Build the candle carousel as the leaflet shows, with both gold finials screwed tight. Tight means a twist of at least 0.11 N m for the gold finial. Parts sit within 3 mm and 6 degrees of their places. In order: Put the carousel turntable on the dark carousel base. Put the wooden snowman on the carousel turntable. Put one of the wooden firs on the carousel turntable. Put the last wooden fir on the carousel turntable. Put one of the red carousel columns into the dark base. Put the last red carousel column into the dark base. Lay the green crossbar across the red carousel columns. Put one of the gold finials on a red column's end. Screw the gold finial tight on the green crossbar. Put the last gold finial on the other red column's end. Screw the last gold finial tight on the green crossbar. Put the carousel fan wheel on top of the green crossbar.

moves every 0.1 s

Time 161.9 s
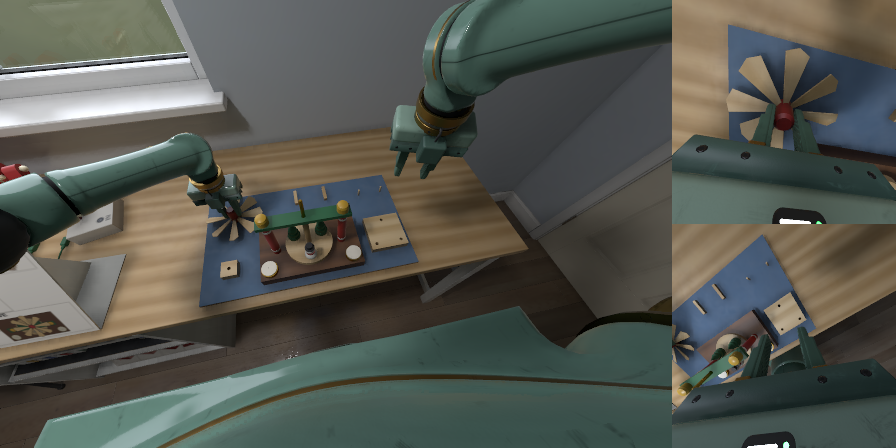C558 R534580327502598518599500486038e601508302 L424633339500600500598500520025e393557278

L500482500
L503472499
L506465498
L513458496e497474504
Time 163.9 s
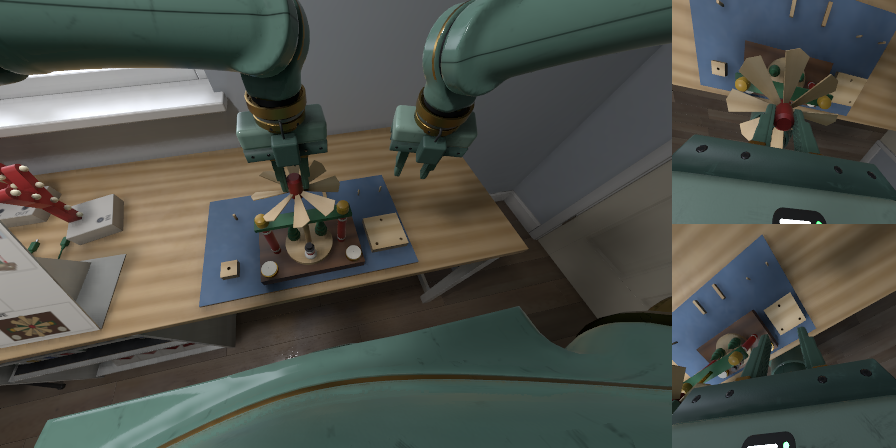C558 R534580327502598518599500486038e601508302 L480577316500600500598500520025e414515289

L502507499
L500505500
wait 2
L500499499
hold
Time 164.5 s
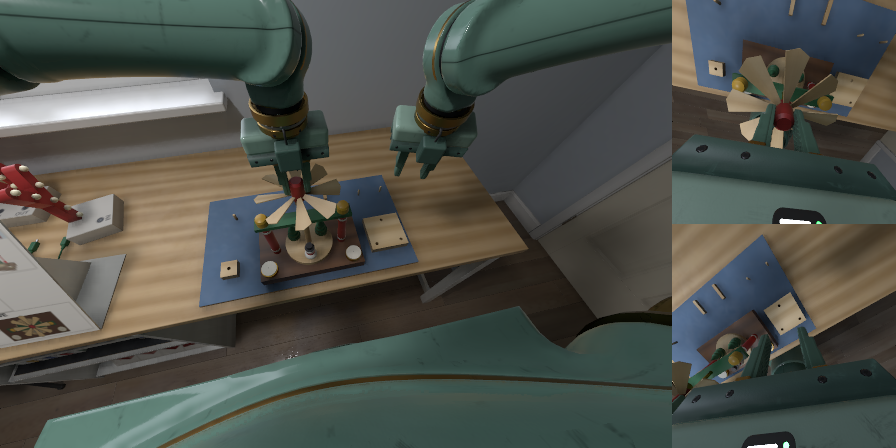C558 R534580327502598518599500486038e601508302 L481578316500600500598500520025e414516290

hold
L500502499
L501505499
L501506499
L500505500
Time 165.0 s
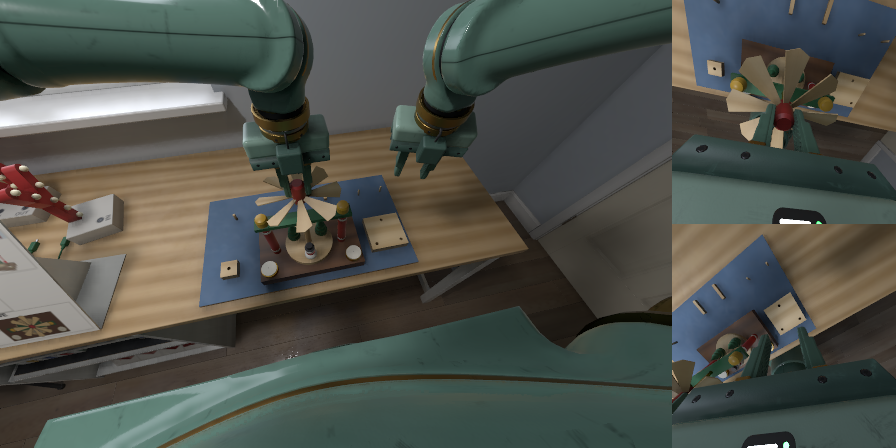C558 R534580327502598518599500486038e601508302 L481580315500600500598500520025e414517290

L500505499
L500504499
L500502499
hold
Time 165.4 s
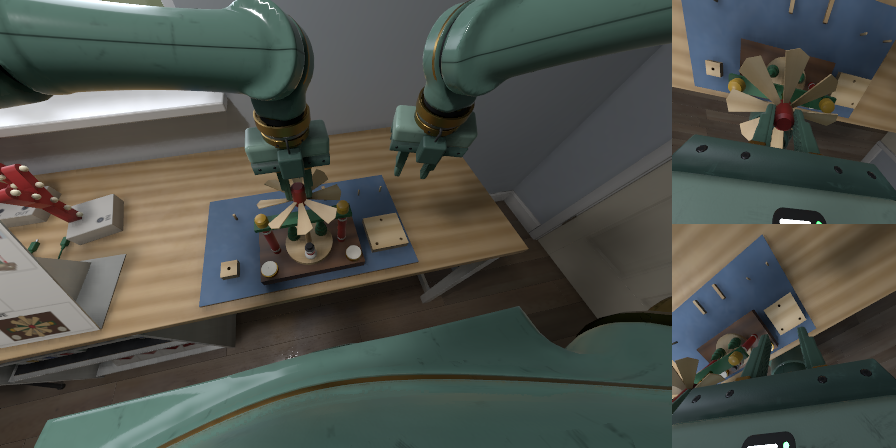C558 R534580327502598518599500486038e601508302 L481582315500600500598500520025e414518291

L500500500
hold
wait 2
L499504500
L499508500
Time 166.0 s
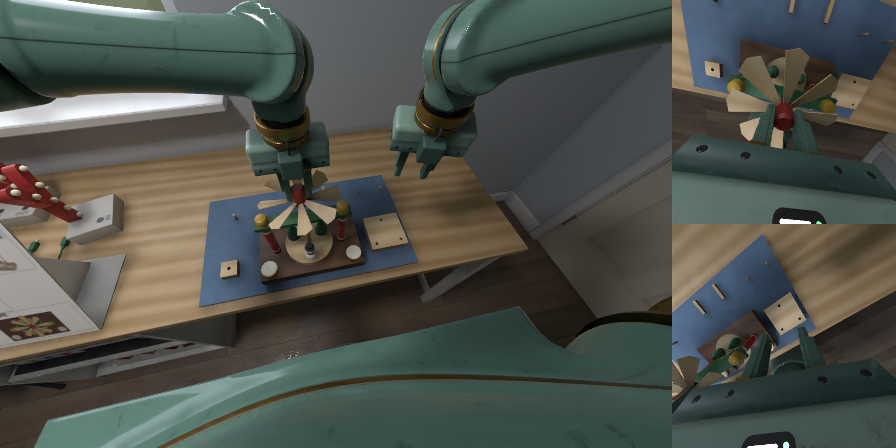C558 R534580327502598518599500486038e601508302 L481583316500600500598500520025e414519291

L499509500
L500507499
hold
hold
L500500500
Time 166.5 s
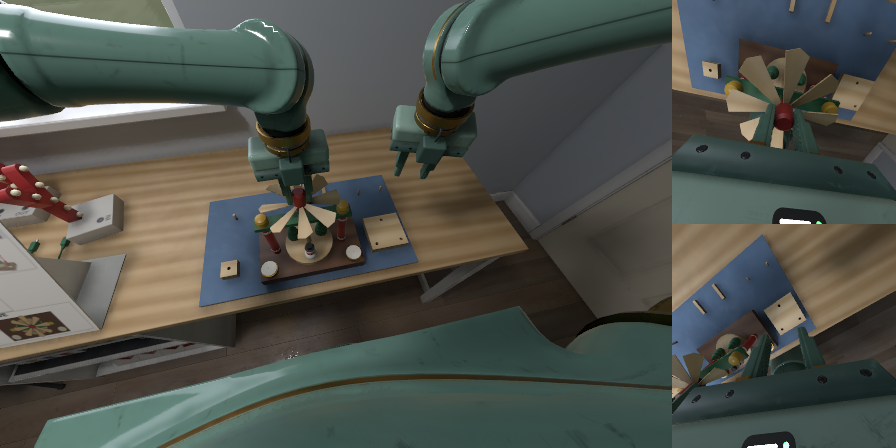C558 R534580327502598518599500486038e601508302 L481586316500600500598500520025e414520291

hold
hold
hold
L500500500500500500515
hold
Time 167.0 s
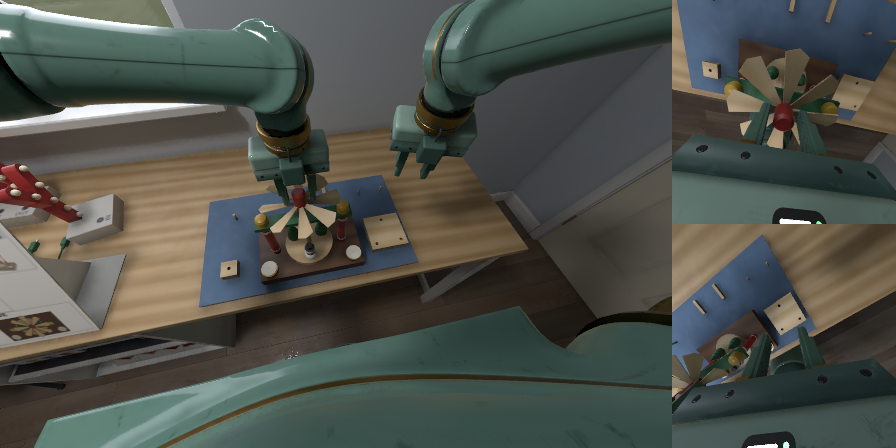C558 R534580327502598518599500486038e601508302 L481586316500600500598500520040e414520291

L500500499
hold
hold
hold
L500492500500499500520
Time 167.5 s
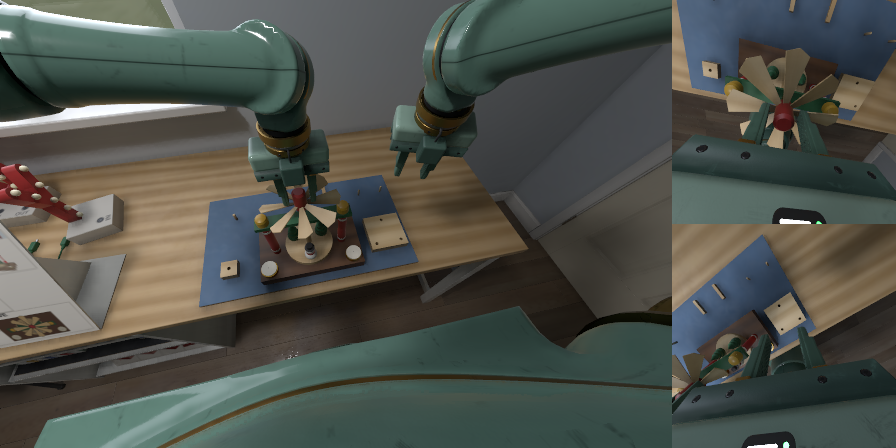C558 R534580327502598518599500486038e601508302 L481586316500600500598500520040e414521291

L500485500
L499481499e499493498
L497481498e498491497
L491479495e491487493
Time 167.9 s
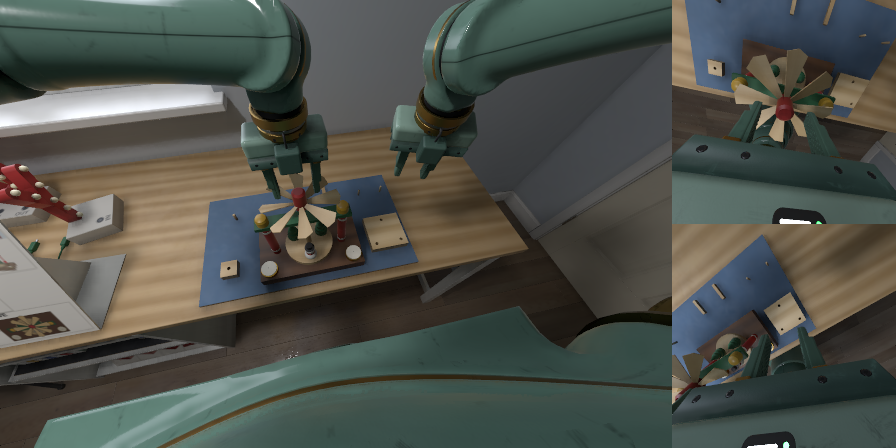C558 R534580327502598518599500486038e601507302 L480579315500600500598500521060e413517290

L484478491
L476478486
L470480482
L464483480
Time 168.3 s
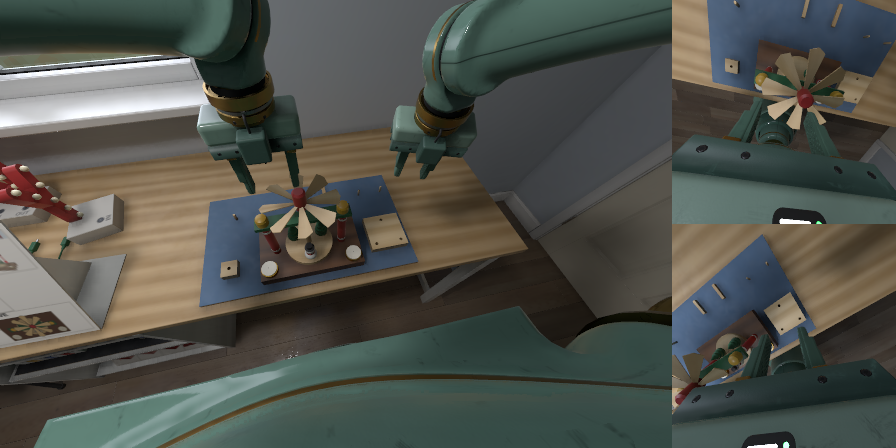C558 R534580327502598518599500486038e601508302 L471570310500600500598500521060e404511284

L463488480
L469492483
L477496488
L485498493
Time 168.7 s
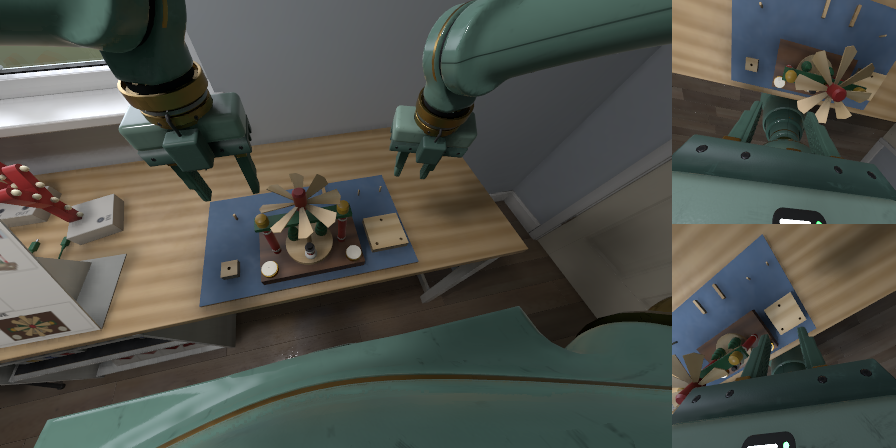C558 R534580327502598518599500486038e601508302 L459566304500600500598500521060e392509275

L491498496
L495499497
hold
hold
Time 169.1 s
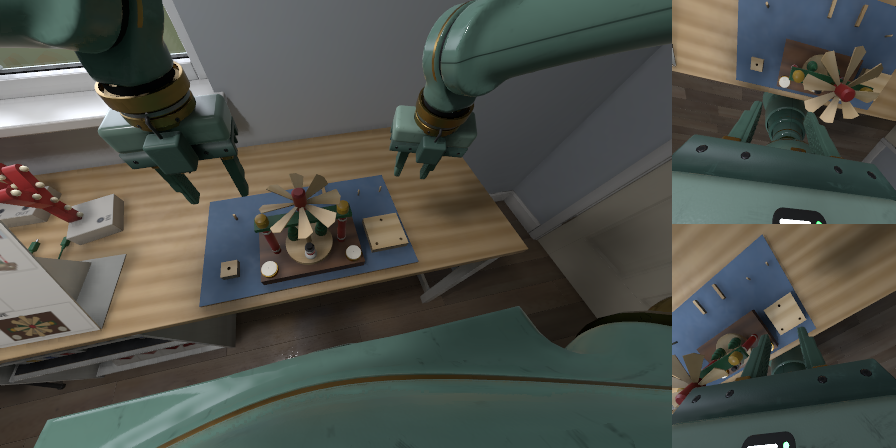C558 R534580327502598518599500486038e601508302 L455566302500600500598500521060e389509273

hold
hold
hold
hold
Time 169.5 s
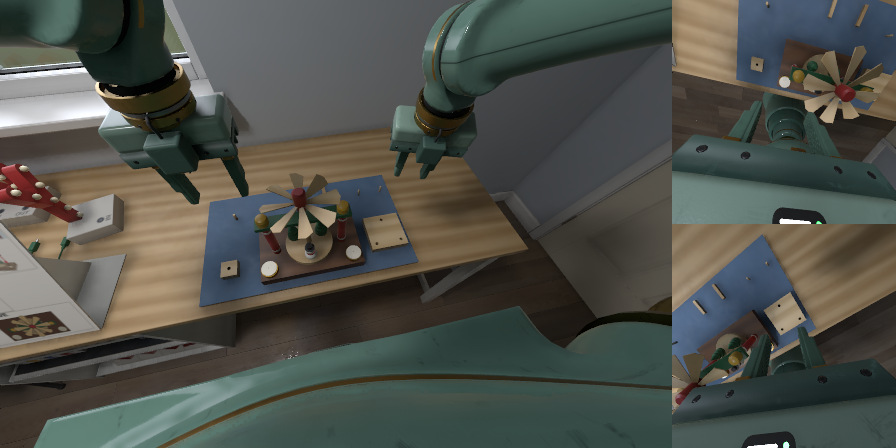C558 R534580327502598518599500486038e601508302 L455566302500600500598500521060e390509273

hold
hold
hold
hold
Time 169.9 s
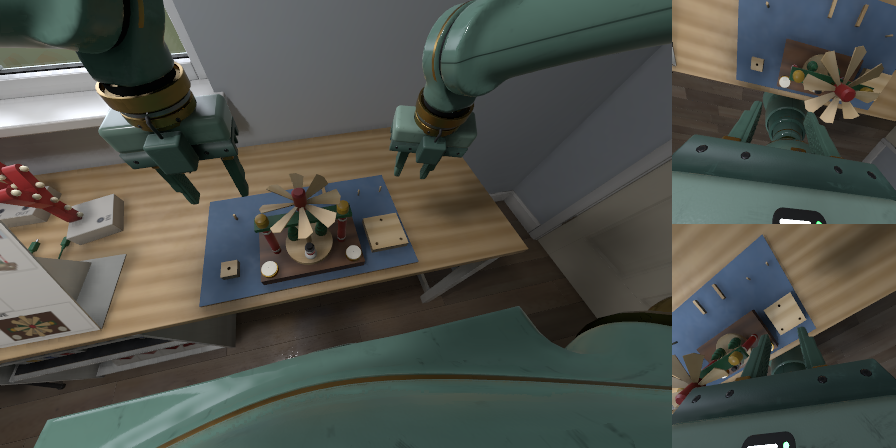C558 R534580327502598518599500486038e601508302 L455566302500600500598500521060e390509273

done
